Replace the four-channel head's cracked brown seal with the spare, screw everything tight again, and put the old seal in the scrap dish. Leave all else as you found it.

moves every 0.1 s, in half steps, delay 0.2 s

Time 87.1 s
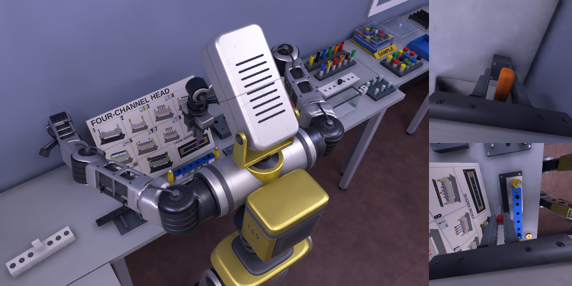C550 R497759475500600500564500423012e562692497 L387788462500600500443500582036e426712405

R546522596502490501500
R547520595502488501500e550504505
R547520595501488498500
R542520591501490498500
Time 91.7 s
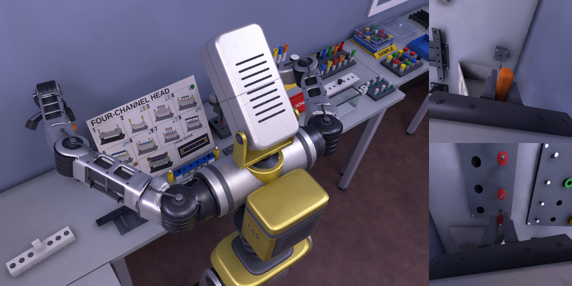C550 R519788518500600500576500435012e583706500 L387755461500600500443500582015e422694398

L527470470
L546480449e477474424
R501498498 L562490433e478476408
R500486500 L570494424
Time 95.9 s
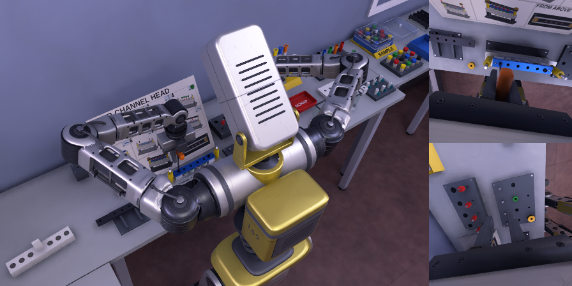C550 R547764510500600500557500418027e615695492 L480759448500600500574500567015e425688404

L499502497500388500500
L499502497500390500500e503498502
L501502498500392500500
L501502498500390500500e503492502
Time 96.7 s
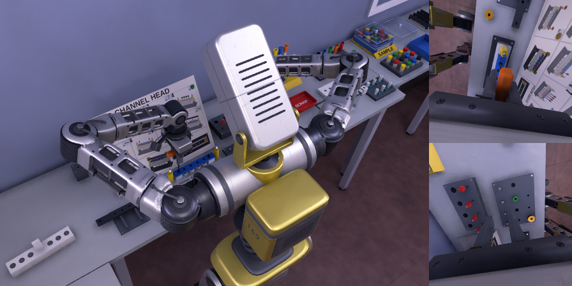C550 R547764510500600500557500418027e615694492 L480759448500600500433500575015e426686404

L502502501500392500500
L502502501498392499500e504496505
L502502501500390500500
L502502501500390500500
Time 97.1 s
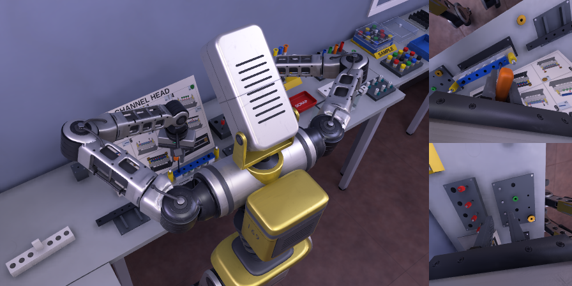C550 R547764510500600500557500418027e615694492 L480759448500600500400500491015e426685404

L501502503500390500500e503492502
L501502503500390500500
L501502503500390500500
L501502503500390500500e503492502
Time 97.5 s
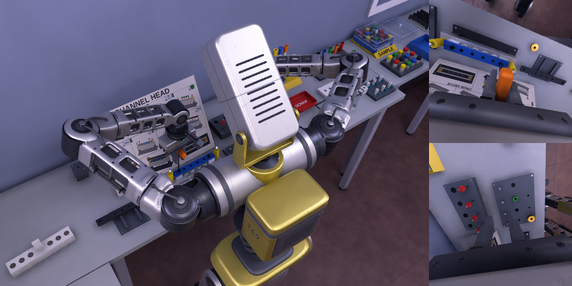C550 R547764510500600500557500418027e615694492 L481759448500600500432500426015e427684405

L501502503502390501500
L499500502502398501500
L499494502501438498500
L499488502501486498500
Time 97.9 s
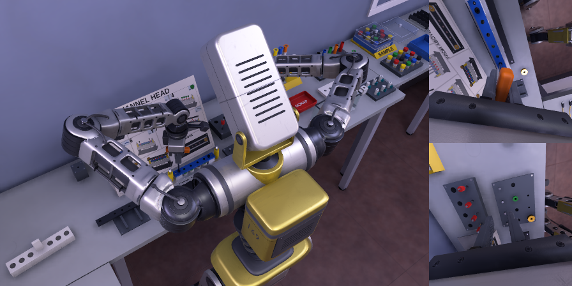C550 R547764510500600500557500418027e615695492 L481759448499600500519500402015e428682405

L502490501502546501500e501490498
L503496499500592500500
L501500498499612502500
L499500497500616500500
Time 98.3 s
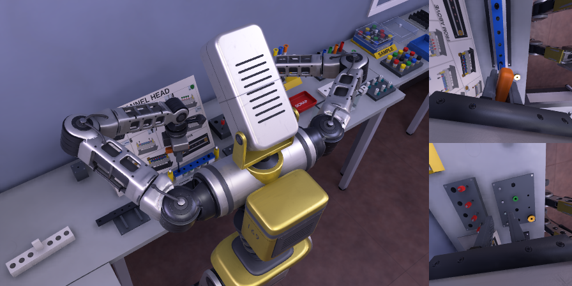C550 R547764510500600500557500418027e615694492 L480758449500600501521500402015e427681404

L499500497500616500500e497506498
L499500497500616500500
L499500497500616500500
L498500499500616500500e498508499
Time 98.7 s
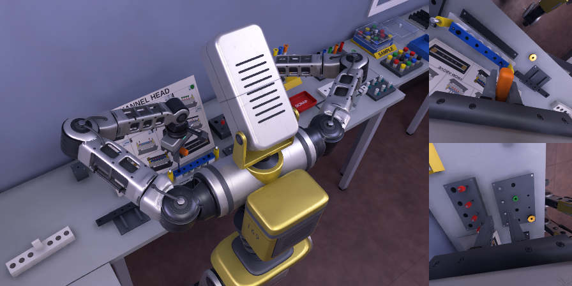C550 R547764510500600500557500418027e615694492 L481757448500600500431500428015e427683404

L498500499500616500500
L498500499499616502500
L498500499499616502500e497502498
L497500501500618500500
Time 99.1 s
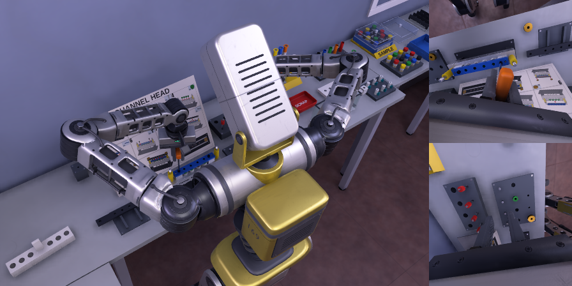C550 R547764510500600500557500418027e615694492 L480758448500600500400500507015e426686404

L497498501500618500500
L497500501500616500500e498504499
L499500502500616500500
L499500502500616500500
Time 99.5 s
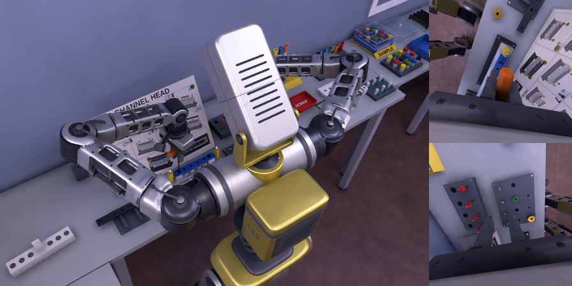C550 R547764510500600500557500418027e615694492 L480757448500600500434500575015e425687403

L499500502500616500500e498504499
L498500503500616500500
L501500503500616500500
L501500503500616500500e498500499
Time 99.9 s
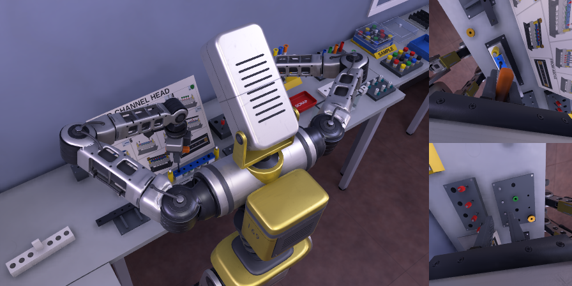C550 R547764510500600500557500418027e615694492 L479758448500600500527500596015e425688403

L501500503500616500500
L502498501500616500500
L502498501500618500500e498502499
L502502501500610500500
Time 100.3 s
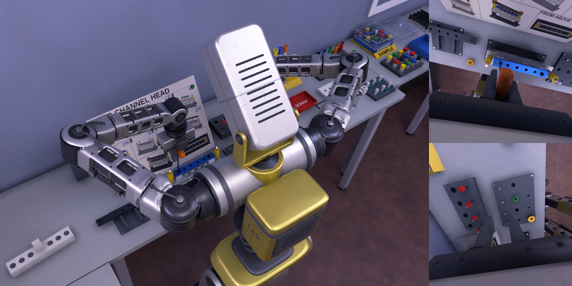C550 R547764510500600500557500418027e615694492 L480758449500600500587500550015e425688404

L502508501500568500500
L500512500
L500508500
L500504500500500500500
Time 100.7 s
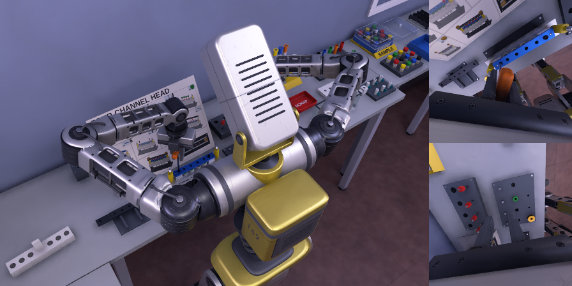C550 R547764510500600500557500418027e615695492 L480758449500600500598500479015e425690404

hold
hold
L497502501500450500500
L497502501500402500500e502496501
Re503506499 L498502499500384500500
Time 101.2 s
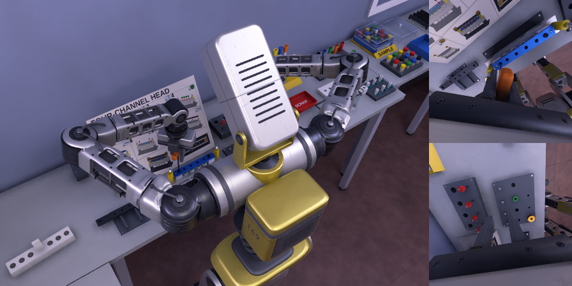C550 R547764510500600500557500418027e615695492 L480759449500600500597500478015e425690404

L498502499502382501500
L498502499500384500500e499496497
L498502499500384500500
L499502497500382500500
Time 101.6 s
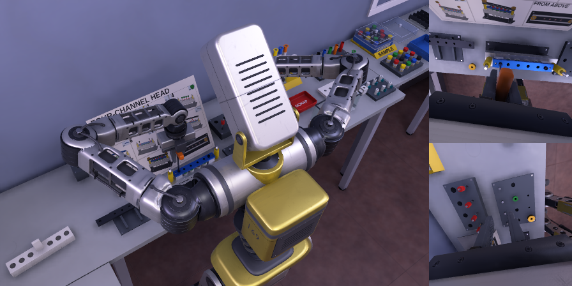C550 R547764510500600500557500418027e616695492 L480759449500600500577500564015e425689403

L499502497500384500500e502496501
L499502497500384500500
L501502498500384500500
L501502498500384500500e503494502
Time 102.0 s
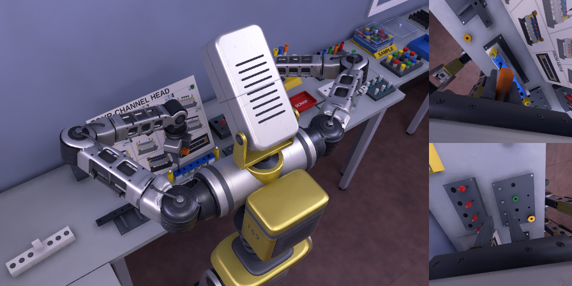C550 R547764510500600500557500418027e616695492 L480759448500600500511500599015e425689403

L501502498500382500500
L503502499500382500500
L503502499500384500500e504498505
L502502501500384500500
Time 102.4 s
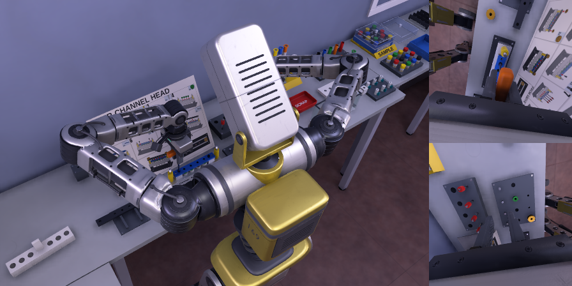C550 R547764510500600500557500418027e616695492 L480759448500600500429500571015e425688403

L502502501500384500500e502492501
L502502501500384500500
L502502501500384500500
L501502503500384500500e504496505
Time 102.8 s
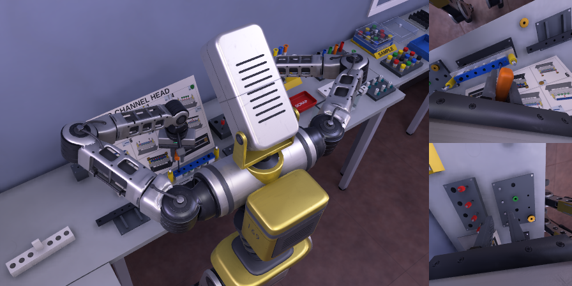C550 R547764510500600500557500418027e616695492 L480759448500600500400500490015e426687404

L501502503500384500500
L501502503500384500500e503492502
L501502503500382500500
L501502503502382501500
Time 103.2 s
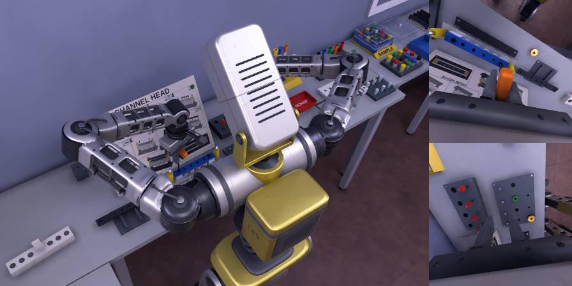C550 R547764510500600500557500418027e616695492 L481759448500600500444500417015e426686405

L499500502502392501500
L499494502501434498500e503492499
L499488502501484498500
L500490500500544500500
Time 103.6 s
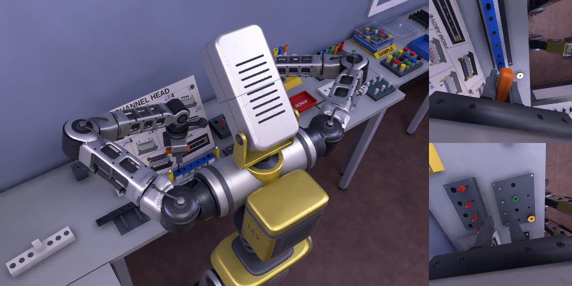C550 R547764510500600500557500418027e616695492 L481759448500600500527500404015e427685405

L501496498500594500500
L501500498500614500500e498502499
L501500498500616500500
L501498498500616500500
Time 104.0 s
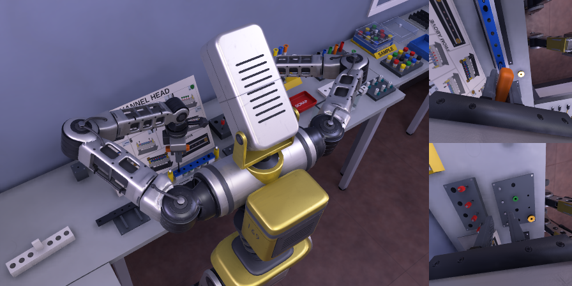C550 R547764510500600500557500418027e616695492 L481757449500600500490500401015e426684404

L499500497500616500500
L498500496500616500500e498502496
L498500499500616500500
L498500499500616500500
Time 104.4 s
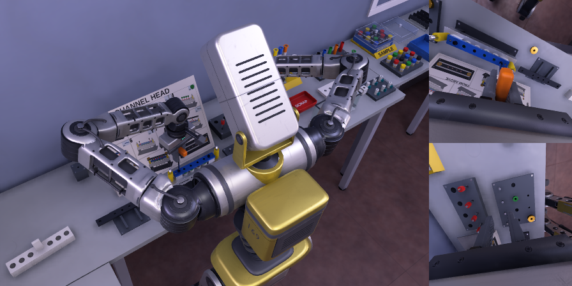C550 R547764510500600500557500418027e616695492 L481757448500600500423500436015e426686404

L498500499500616500500e497504498
L498500499500618500500
L497500501500618500500
L497500501500616500500e500506500
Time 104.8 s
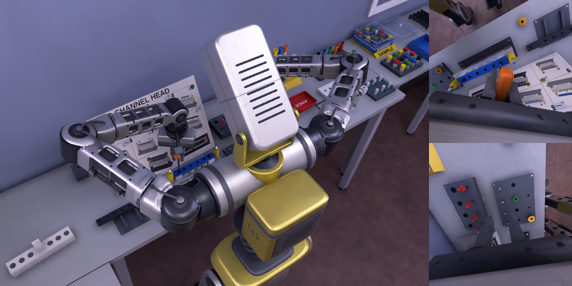C550 R547764510500600500557500418027e616695492 L480757448500600500404500529015e425687403

L497500501500616500500
L499500502500616500500
L499500502500616500500e500500500
L499500502500616500500
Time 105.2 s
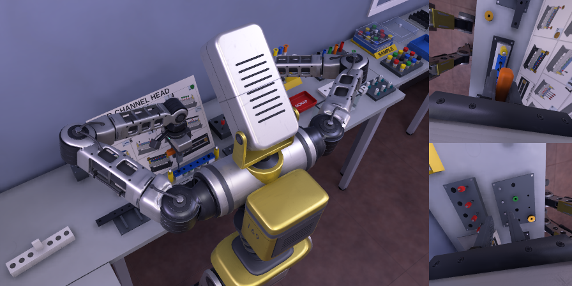C550 R547764510500600500557500418027e616695492 L480757448500600500462500593015e425689403

L501498503500616500500
L501500503500616500500e498500499
L501500503500616500500
L501500503500616500500
